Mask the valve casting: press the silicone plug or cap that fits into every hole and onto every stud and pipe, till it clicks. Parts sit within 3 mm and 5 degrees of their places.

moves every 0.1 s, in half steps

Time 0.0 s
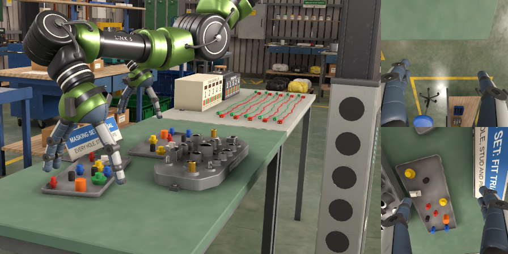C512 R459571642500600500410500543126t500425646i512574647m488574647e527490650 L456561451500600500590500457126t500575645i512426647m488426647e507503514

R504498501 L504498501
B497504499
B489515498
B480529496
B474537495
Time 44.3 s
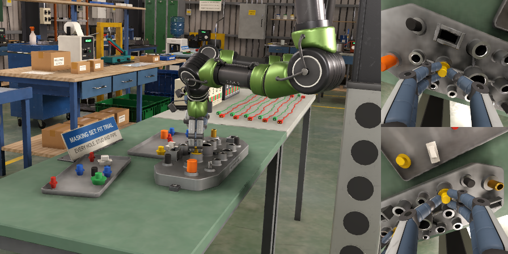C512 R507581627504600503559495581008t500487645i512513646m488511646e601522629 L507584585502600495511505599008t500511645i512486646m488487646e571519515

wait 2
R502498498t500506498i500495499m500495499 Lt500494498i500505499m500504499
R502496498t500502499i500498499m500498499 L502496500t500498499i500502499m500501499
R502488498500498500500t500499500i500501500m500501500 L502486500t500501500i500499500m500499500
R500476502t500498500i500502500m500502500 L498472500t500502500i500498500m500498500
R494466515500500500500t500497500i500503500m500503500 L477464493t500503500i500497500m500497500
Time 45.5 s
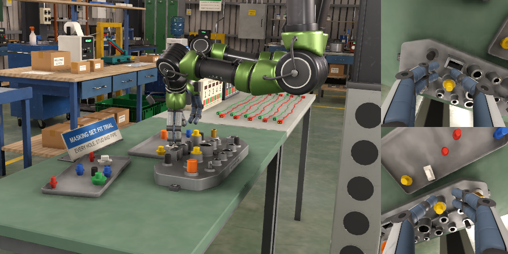C512 R500576640504600502563496578030t500476645i512523647m488523646e594522631 L489578580501600495506505600021t500520645i512481646m488481646e565521523

R440514608502518500500 L355510456498488502500t500501500
R442518609502518500500 L355514456498488502500
R442522607502518500500 L355518456498488502500
R442524607502516502500 L355522456497488504500
R442528605502516502500 L357524457497490504500
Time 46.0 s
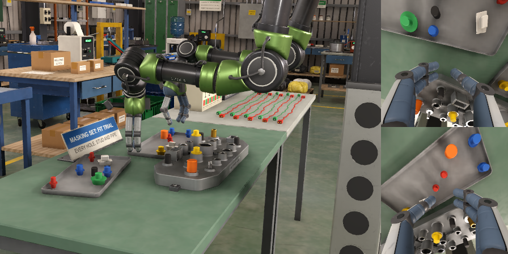C512 R488580660504600502571495570033t500474645i512525647m488525647e580519638 L461582572501600494499506600022t500520645i512481646m488481646e546522532

R444532603502516502500 L362528460497490504500
R450534592502514500500 L376528464498492502500
R458534579502512500500 L395530468498492502500
R472530554 L423528477
R485526536 L450526483500496502500
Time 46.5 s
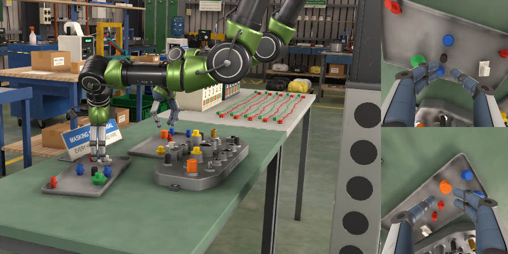C512 R479587676505600502577495564033t500474645i512525647m488525647e567513647 L439588566501600493494507600022t500520645i512481646m488481646e525517536

R493518517 L475518490
R499510508 L491512495
hold
hold
hold
hold
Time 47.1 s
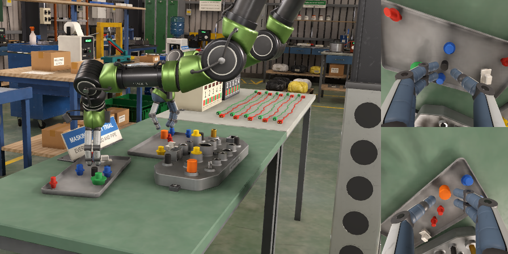C512 R478588678504600503577495564033t500474645i512525647m488525647e564512649 L437590565501600493493507600022t500520645i512481646m488481646e522516536

R502510500502502500500 L500508500
R502520500 L500518500
R504526501 L500526500
R502526500 L502528500
R502524500 L502524500
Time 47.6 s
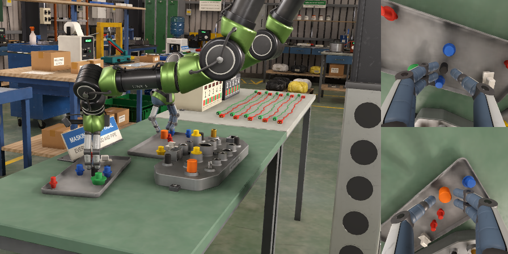C512 R478592678505600504578494563033t500474645i512525647m488525647e564512649 L437593565501600493493507600022t500520645i512481646m488481646e521516536

R502518500500500502500t500504500i500496500m500496500 L502518500t500496500i500503500m500503500
R502512498t500511500i500488500m500488500 L502510500i500504500m500504500
R502506498t500511500i500488500 L502506500t500495500i500504500
Rt500502499i500498499m500498499 Lt500495500i500504500m500504500
Rt500504498i500497498m500497498 Lt500495500i500504500m500504500
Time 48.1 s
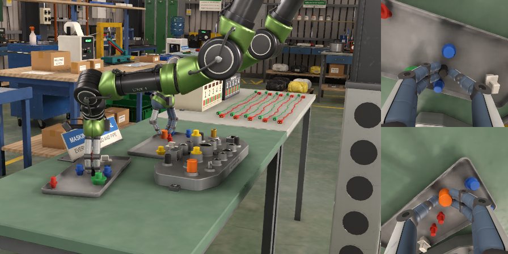C512 R478594678504600504578495563019t500482646i512517647m488518647e563511649 L437596565501600493493507600013t500515645i512485646m488485646e520516536

Rt500507497i500495498m500495498 Lt500495500i500504500m500504500
R502498500i500495498 L502496498t500501500i500504500m500499500
R502490500t500507498i500494499m500494499 L502486498t500499500i500501500m500501500
R504480499i500494498m500494498 L504472499t500495498i500502499m500504499
R511466496 L516454498t500492497i500503498m500505498
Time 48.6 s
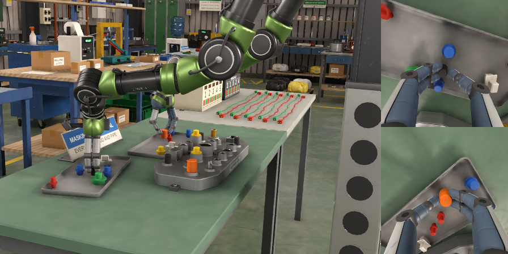C512 R478594678504600503578495563016t500483644i512516646m488517646e564511649 L437594565501600493493507600009t500513646i512487647m488486647e520516536

R522458489m500494498 L535442499t500494497
R540452478 L569442498i500504498m500505498
R555452468 L602446497t500495498
R571454458 L630456497t500494498i500505498
R579458455 L644462497m500506498
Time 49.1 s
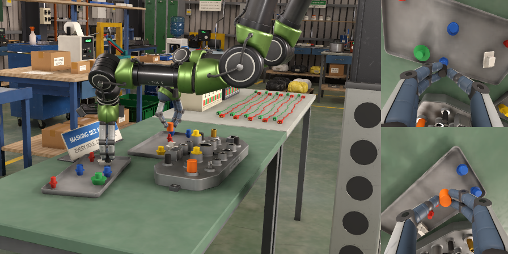C512 R485586674503600504578495563015t500484644i512516646m488516646e573516644 L449585565500600493493507600007t500512645i512488646m488487646e535520534

R582462451 L650470496t500492497i500506498
R584466450 L650474496500500500500
R584470450 L650478496t500493497m500506498
R584472450 L650480496
R584474448 L652484496
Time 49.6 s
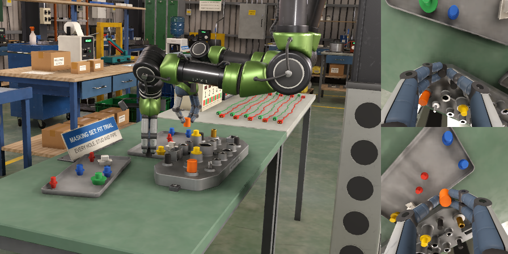C512 R501579665503600504578495563015t500484644i512516646m488516646e590521635 L477580564500600493493507600006t500511645i512488646m488487646e562522528

R586476448 L652486496
R586480448 L650490496t500496499i500504499m500504499
R584484450 L646492495
R575492454 L632498495
R564500461 L614504495
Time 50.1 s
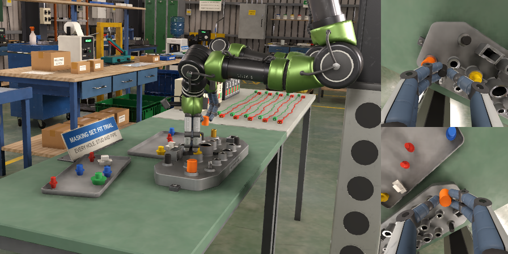C512 R516576655503600504578495563015t500484644i512516646m488516646e606522627 L505578563500600493493507599007t500512645i512488646m488487646e586515516

R546510472 L583512496
R529514482 L555518496
R515514492 L531516498
R505510497 L514512500
hold
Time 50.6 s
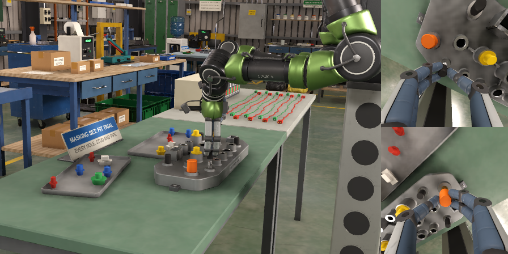C512 R522578651504600504578495563015t500484644i512516646m488516646e612521624 L516580563500600493493507600007t500512645i512488646m488487646e593511509

hold
hold
hold
hold
hold
L498502498
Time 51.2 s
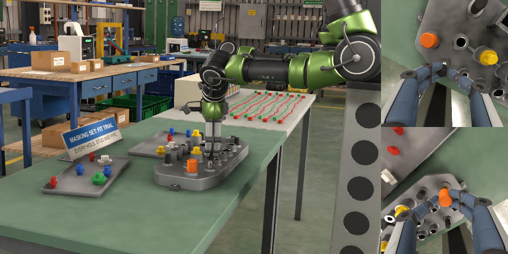C512 R522578651504600503578495563016t500483645i512516646m488517646e612521624 L517581563500600493493507600007t500512645i512488646m488487647e593511509

R500500500
hold
hold
L502498500
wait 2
R502502500496500499500 L502502502
R504506501494500499500 L503506505
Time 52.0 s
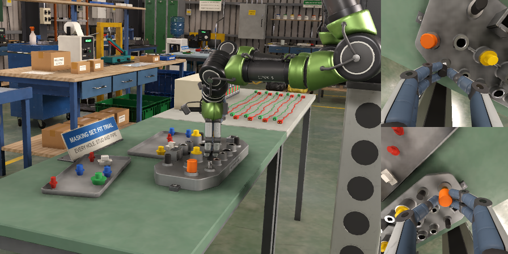C512 R522578651504600503578495563017t500483645i512516646m488517646e612521625 L516581563500600493493507600008t500512645i512488646m488487647e593511509

R504518503 L503516505
R502528500496500499500 L502524502
R502534500 L500528500
R500532500t500506498i500496499m500495498 L500526500t500496499i500503499m500503499
R500524500t500502500i500499500m500498500 L500520500t500499500i500501500m500501500
